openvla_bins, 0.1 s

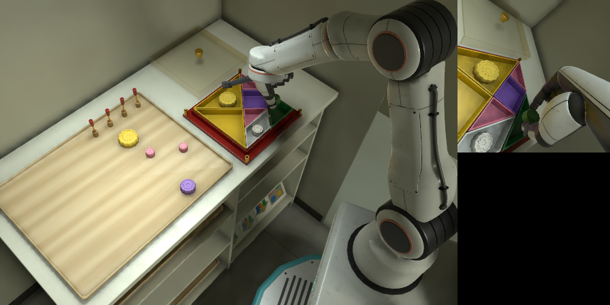R 130 -167 1301, 25 56 79, -2 -81 59, 15, tips 22 40 176, 22 90 178, 10 64 89, -15 60 80, -31 59 72. Base. Camera 1044, 4 -58 -81

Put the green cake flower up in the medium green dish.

131 131 132 129 129 126 0 128 128 128 128 128 128 128 128 128 128 128 128 128 128 128 128 128 128
